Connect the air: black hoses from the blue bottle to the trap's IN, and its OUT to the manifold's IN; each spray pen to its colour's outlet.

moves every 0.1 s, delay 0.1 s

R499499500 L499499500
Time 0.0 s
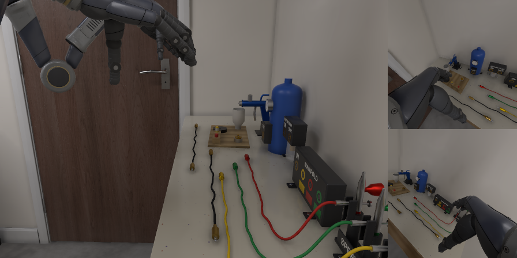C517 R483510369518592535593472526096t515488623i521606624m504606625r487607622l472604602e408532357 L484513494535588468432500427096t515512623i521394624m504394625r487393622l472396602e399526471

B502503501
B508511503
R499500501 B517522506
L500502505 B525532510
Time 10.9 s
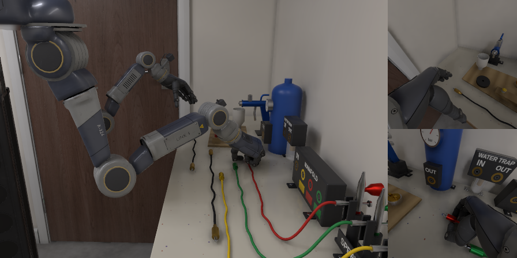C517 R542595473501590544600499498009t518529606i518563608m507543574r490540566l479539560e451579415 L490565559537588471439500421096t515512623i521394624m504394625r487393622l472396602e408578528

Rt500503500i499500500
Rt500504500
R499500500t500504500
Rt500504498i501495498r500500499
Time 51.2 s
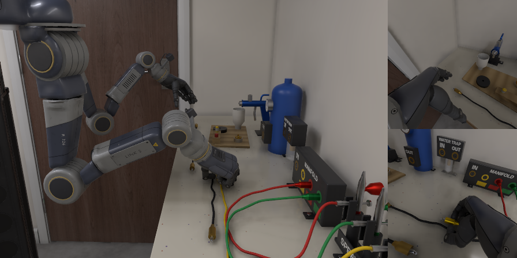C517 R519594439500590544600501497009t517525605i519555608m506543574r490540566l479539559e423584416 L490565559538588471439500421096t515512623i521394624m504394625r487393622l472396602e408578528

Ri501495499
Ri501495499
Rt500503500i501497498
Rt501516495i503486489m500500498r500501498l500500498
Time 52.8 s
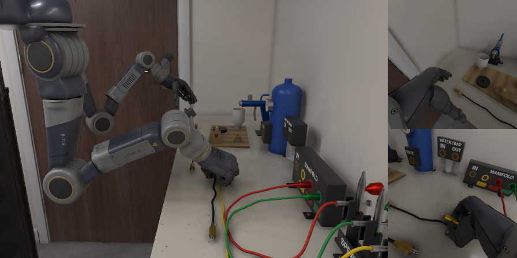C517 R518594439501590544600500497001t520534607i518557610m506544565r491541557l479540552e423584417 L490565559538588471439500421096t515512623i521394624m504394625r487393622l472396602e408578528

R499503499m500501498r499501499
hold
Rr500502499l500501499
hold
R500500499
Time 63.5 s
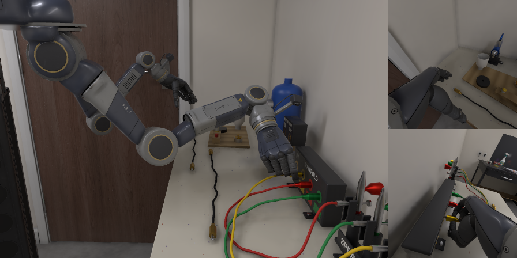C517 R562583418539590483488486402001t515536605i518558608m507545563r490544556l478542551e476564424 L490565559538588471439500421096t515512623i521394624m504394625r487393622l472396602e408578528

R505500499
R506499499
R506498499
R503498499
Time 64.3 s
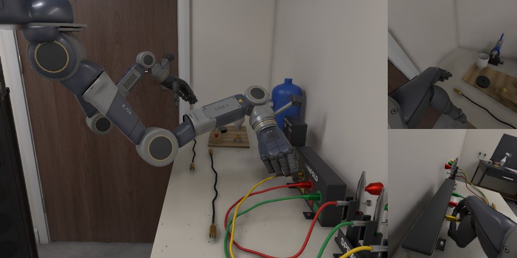C517 R562583418539590483488486402001t515536605i518559607m507545563r490544556l478542551e476564424 L490565559537588471439500421096t515512623i521394624m504394625r487393622l472396602e408578528

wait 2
Rt505516491i503483491
R501499499500500499500t499500500i500499500
R500499499500500498500t500499500i500501500
R499500499499499497500t500498499i499502499
R497501499499498492500t501497499i500502499
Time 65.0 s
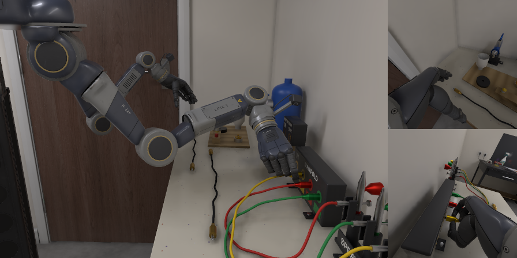C517 R562583418540590483488486402002t515535606i518560608m507545563r490544556l478542551e476564424 L490565559538588471439500421096t515512623i521394624m504394625r487393622l472396602e408578528

R493501499499497487500t501495501i499504499m500499503r500499502l500499501
R491500499498496484500t502495501i500504500m500499506r500498505l501497503
R491500500498496483500t502497501i500502500m500500506r500499503l501499504
R491501501498496483500t502500500m500500506r500498506l501499503
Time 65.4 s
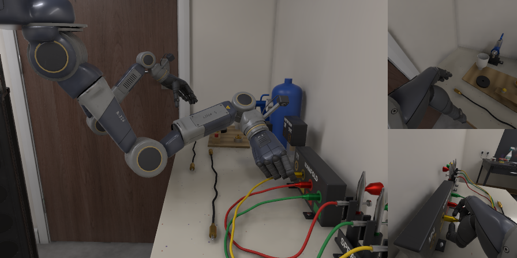C517 R561583417556581483490486401010t516530606i518564607m507544566r490542558l478540552e468571421 L490565559537588471439500421096t515512623i521394624m504394625r487393622l472396602e408578528

R492502500498496484500m500500505r500500504l501499505
R495501500499496484500m500499504
R497501500499496485500r500500503l500500504
R498500499499497490500r500499503l500500502
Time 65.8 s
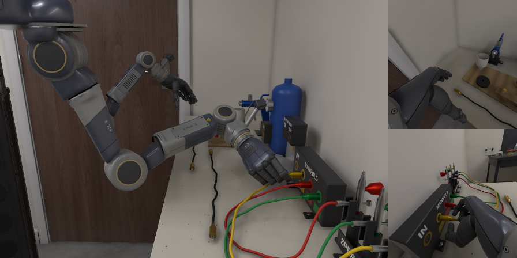C517 R559583418575564485493486401010t518529606i518565607m507544573r490542563l479539558e456577418 L490565559537588471439500421096t515512623i521394624m504394625r487393622l472396602e408578528

R499500500m500500501r500499503
Rr500499503
hold
R499500499t500504500i500496500r500500501
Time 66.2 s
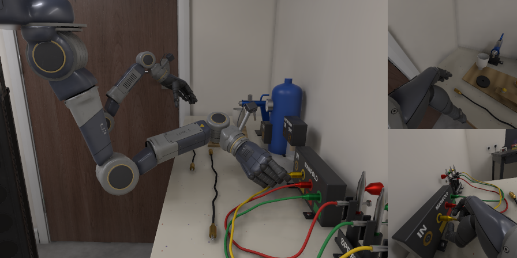C517 R559583418581557487494486401009t518530606i518565607m507543574r490540567l479539560e452579417 L490565559537588471439500421096t515512623i521394624m504394625r487393622l472396602e408578528

R498500498t500505500r500500499
R498500498500501500500i500495500
R498500498i501495500
Ri501495500
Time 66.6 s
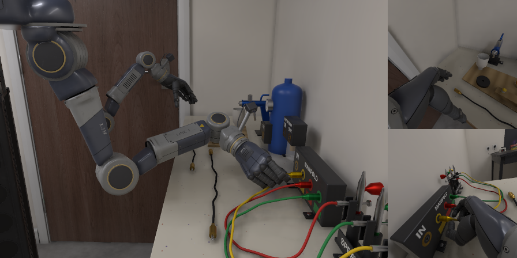C517 R558583418581558486493486401002t518534606i518560608m507543574r490540566l479539560e452579417 L490565559537588471439500421096t515512623i521394624m504394625r487393622l472396602e408578528

Rt500501500i501495500
Rt500502500i500495500
Rt500503500i500498500
Rt501504497i501495497r500501499
Rt502517489i504484488m500500498r500501498l500501498
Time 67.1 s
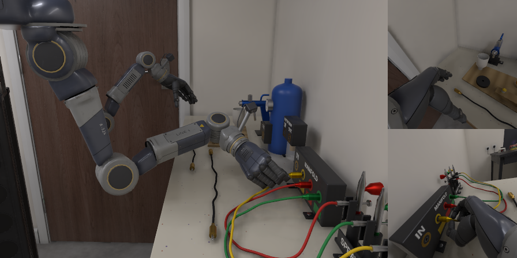C517 R558583417581558486493486401000t518536606i519555608m507543574r490540566l479539560e452579417 L490565559537588471439500421096t515512623i521394624m504394625r487393622l472396602e408578528

Rt504526480i506475479m500500497r500500497l501500497
Rt505529477i507473476m500500497r500500497l501500497
Ri507473475m500500497r500500497l501500497
R500500499t505530475i507472474m500500497r500500497
Rm500500497r500500497l500500498
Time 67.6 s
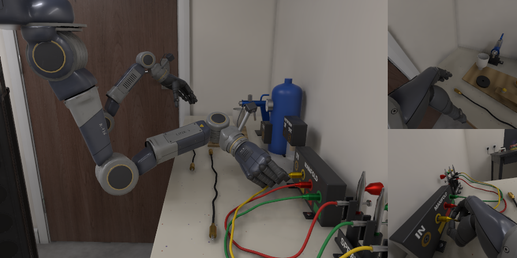C517 R558583418581558486493486401000t518537606i519555608m507543570r491540562l479539556e452579417 L490565559537588471439500421096t515512623i521394624m504394625r487393622l472396602e408578528

Rt505530475i508471474m500500497r500500497l500500498
hold
Ri508471473m500500497r499501497l500501498
hold
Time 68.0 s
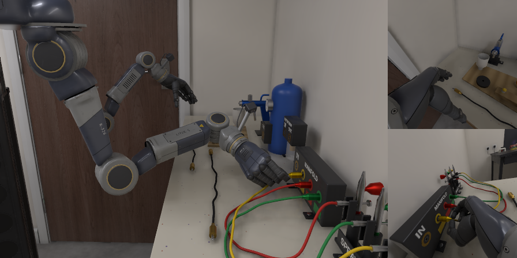C517 R558583418581557486493486401000t518538607i519555609m507544566r490540558l479540553e452579417 L490565559538588471439500421096t515512623i521394624m504394625r487393622l472396602e408578528

hold
R501499499t505530474i508470472m500501498r500501499l500501499
R502498499
R504497500
R506496500m500501499r500502499l500501499
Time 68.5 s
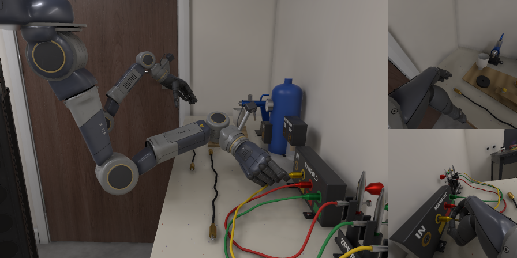C517 R558583418580558486493486401000t517539607i518556609m507545563r490542557l478541552e452579417 L490565559538588471439500421096t515512623i521394624m504394625r487393622l472396602e408578528

hold
hold
hold
R508498501
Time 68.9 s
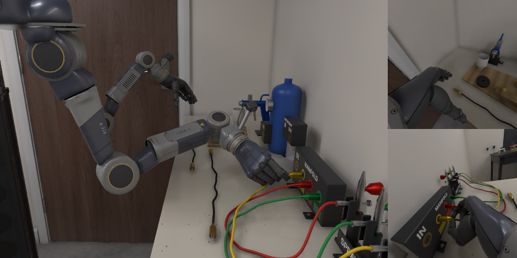C517 R558582418580558486493486401000t517540606i518557609m507545562r490543556l478542551e453579417 L490565559538588471439500421096t515512623i521394624m504394625r487393622l472396602e408578528

R510499502
hold
R510498501
hold
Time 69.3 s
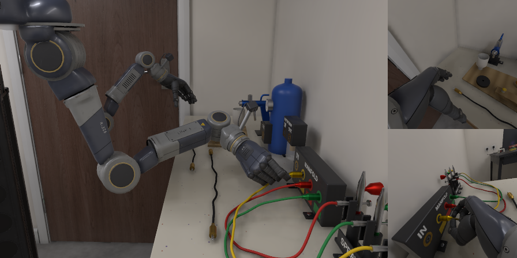C517 R558582418580558485492486401000t516541605i518558608m507545562r490543556l478542551e454578417 L490565559538588471439500421096t515512623i521394624m504394625r487393622l472396602e408578528

hold
R509498502
R509498503
R511498504
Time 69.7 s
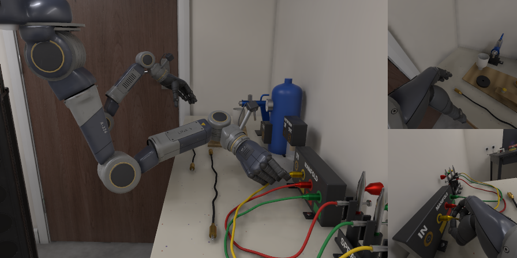C517 R559582418580558485492486401000t516542605i518559608m507545562r490543556l478542551e454578417 L490565559538588471439500421096t515512623i521394624m504394625r487393622l472396602e408578528

R513498503t507526477i508466474
R513497502
R513497502
hold
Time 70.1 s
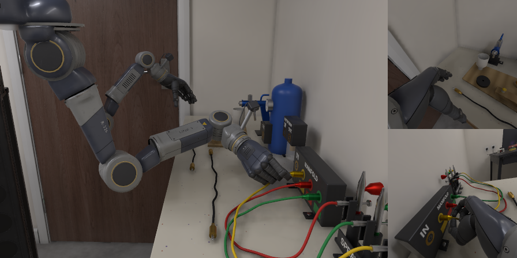C517 R560582419580558485492486401000t516542605i518559607m507545562r490543556l478542551e455578418 L490565559538588471439500421096t515512623i521394624m504394625r487393622l472396602e408578528

hold
R504498500
R500498498
R499498498
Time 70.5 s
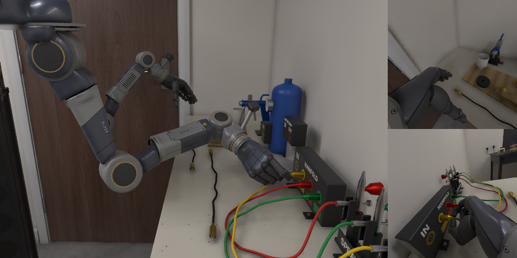C517 R560583419581557486493486401000t516542605i518559608m507545562r490543556l478542551e455578418 L490565559538588471439500421096t515512623i521394624m504394625r487393622l472396602e408578528

hold
R500498499
hold
hold
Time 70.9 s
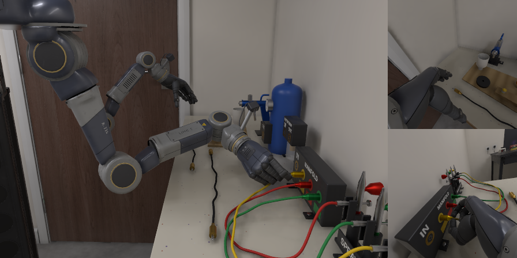C517 R559582419581558486493486401000t516542606i518558608m507545562r490543556l478542551e454578417 L490565559537588471439500421096t515512623i521394624m504394625r487393622l472396602e408578528

R500499499500500500500t507526477i508469475
R499499500t505519484i506475482m500499503r500499502l500499501
R498497500t502500496i501494495m500499506r500499504l501498505
R497495500t501486500i499509499m500498508r500496507l501499506
R494490500t501484501i499513499m500499505r500498508l501498507
R489486501500499500500t500485503i498514501r500499506
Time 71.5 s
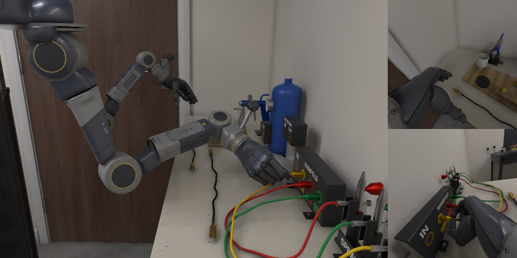C517 R559582418580558486493486401000t517538605i519558606m507544568r490541560l478540555e454578417 L490565559537588471439500421096t515512623i521394624m504394625r487393622l472396602e408578528

R486484505500497501500t500494501i499505501m499500504
R484483508499494502500l500500501
R483486513499490503500t500501499i500499500
R483490517499486503500
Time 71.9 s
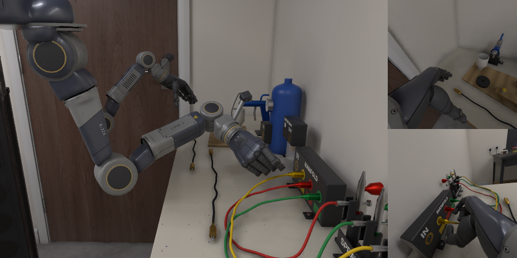C517 R554575421580559490498485401017t517524607i517570608m506543573r490540566l479539559e451580417 L490565559537588471439500421096t515512623i521394624m504394625r487393622l472396602e408578528

R483493521498484504500
R483495523498482504500
R483496523498482504500
R483497523498482505500
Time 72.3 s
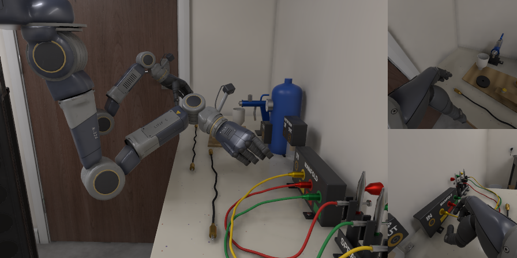C517 R546572430577564507522483404017t517525606i517570608m506543574r490540566l479539560e442582416 L490565559537588471439500421096t515512623i521394624m504394625r487393622l472396602e408578528

R483498523498482505500
R483499523499482505500
R483499523499482505500
R483499523498482505500
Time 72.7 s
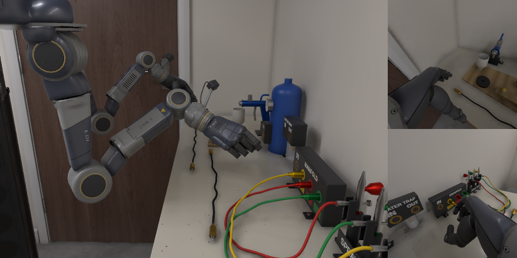C517 R539572441567570525548484414017t517525606i517570608m506543574r490540566l479539560e435583415 L490565559537588471439500421096t515512623i521394624m504394625r487393622l472396602e408578528

R483499523498482504500
R483500523499482505500
R484500523499482505500
R484500523498482505500
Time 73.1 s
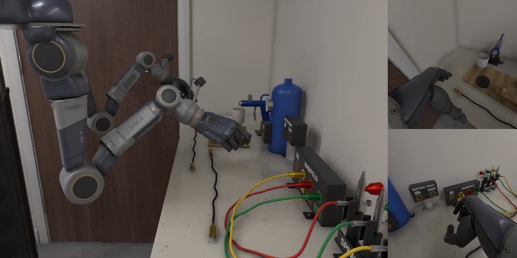C517 R531572452553575539571486431017t517525606i517570608m506543574r490540566l479539560e431584415 L490565559537588471439500421096t515512623i521394624m504394625r487393622l472396602e408578528

R484503522498481505500
R485506521499481505500
R486510520499482505500
R486513520498482504500
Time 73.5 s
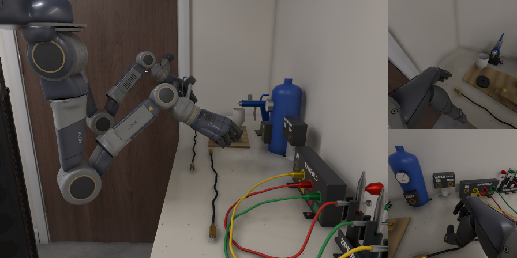C517 R523574462535580550588490454017t517525606i517570608m506543574r490540566l479539560e429584415 L490565559537588471439500421096t515512623i521394624m504394625r487393622l472396602e408578528

R486516519498482504500
R487517518499483505500
R489515516499484505500
R490512513499487504500
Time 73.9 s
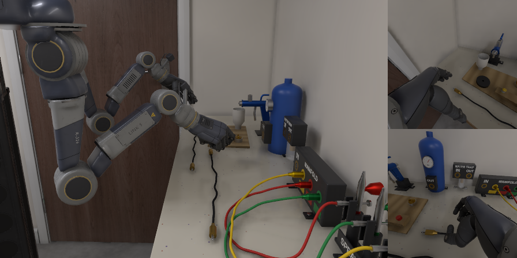C517 R518580470518582554597495476017t517525606i517570608m506543574r490540566l479539560e427584415 L490565559537588471439500421096t515512623i521394624m504394625r487393622l472396602e408578528

R493509509499491502500
R495505506500494501500
R497502503500497501500
hold
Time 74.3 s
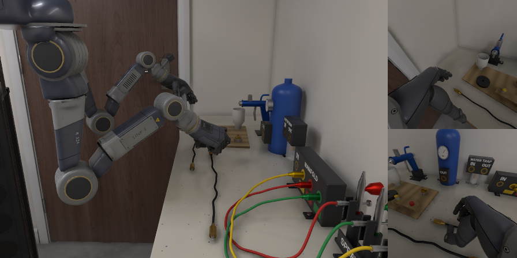C517 R514585476504584554600499494017t517525606i517570608m506543574r490540566l479539560e428584415 L490565559537588471439500421096t515512623i521394624m504394625r487393622l472396602e408578528

R499500500
hold
hold
hold
R500503505498499500500
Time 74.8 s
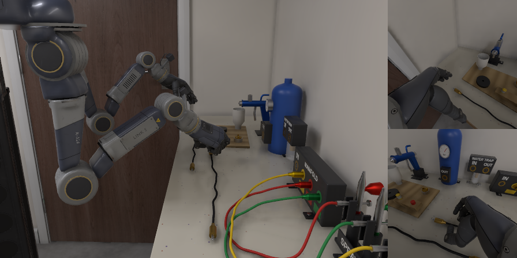C517 R513585476503584554600500495017t517525606i517570608m506543574r490540566l479539560e428584415 L490565559537588471439500421096t515512623i521394624m504394625r487393622l472396602e408578528

R500507511496498500500
R500512517494497500500e515499498
R500515520493497500500e518499498
R501515515494498500500
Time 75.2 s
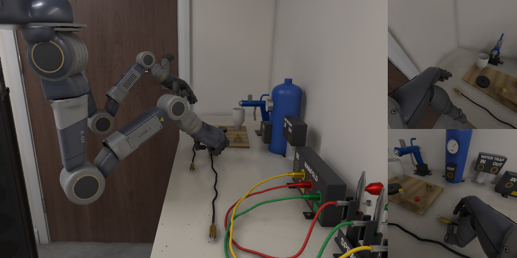C517 R513589481501587550600500498017t517525606i517570608m506543574r490540566l479539560e431584414 L490565559537588471439500421096t515512623i521394624m504394625r487393622l472396602e408578528

R499513509496499500500
R499510503
R499506501
hold
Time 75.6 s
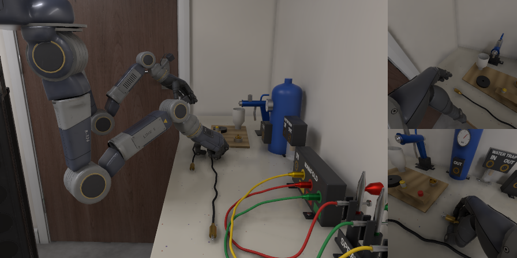C517 R514595485500590544600500500017t517525606i517570608m506543574r490540566l479539560e434583414 L490565559537588471439500421096t515512623i521394624m504394625r487393622l472396602e408578528

hold
hold
Rt500504500i500495500
hold
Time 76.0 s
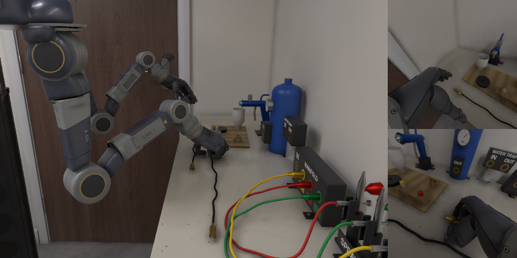C517 R514595485500590544600500500016t517525606i517569607m506543574r490540566l479539560e434583414 L490565559537588471439500421096t515512623i521394624m504394625r487393622l472396602e408578528

hold
Rt500502500i500495500
Ri501495500
R499501499t500502500i501495500
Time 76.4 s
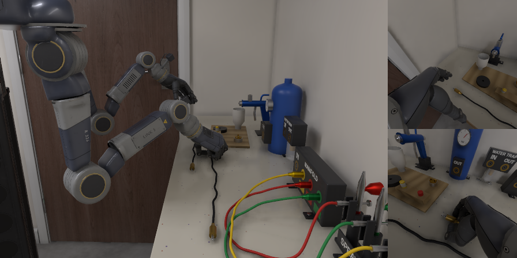C517 R514595485500590544600500500009t517529606i518564608m506543574r490540566l479539560e434583414 L490565559537588471439500421096t515512623i521394624m504394625r487393622l472396602e408578528

Rt500503500i501495500
Rt500504500i500495500
Rt500504500i500495500
Rt500504498i500495497
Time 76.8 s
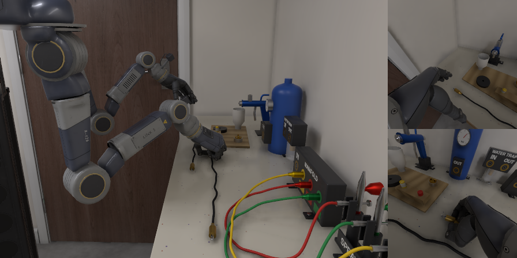C517 R514595485500590544600500500004t518532606i518559608m506543574r490540566l479539560e434583414 L490565559537588471439500421096t515512623i521394624m504394625r487393622l472396602e408578528

Rt501516492i503485490m500501498r500500498l500500498
Rt504526483i506476481m500500497r500500497l501500497
Rt504528480i506474479m500500497r500500497
Rt504529480i506473479m500500497r500500497l501501497
